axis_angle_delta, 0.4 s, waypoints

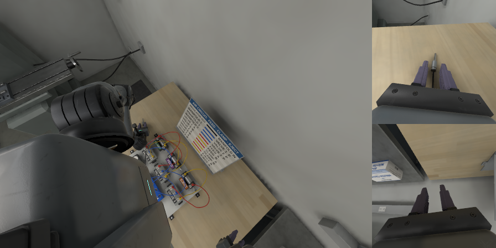R 299 -276 216, 68 1 -73, -18 97 -16, 31. L 15 505 26, 14 81 -57, 99 -17 0, 31. Base. Head 68 69. Camera 181 52 965, 14 34 -93, 93 -37 0

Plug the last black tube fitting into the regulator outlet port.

right position: 0.0 -0.1 0.0
left position: 0.1 0.1 -0.5; rotation: -0.99 0.14 -0.06 0.3; gripper: 0.0
base: 0.0 0.0 0.0
head: -0.1 0.0
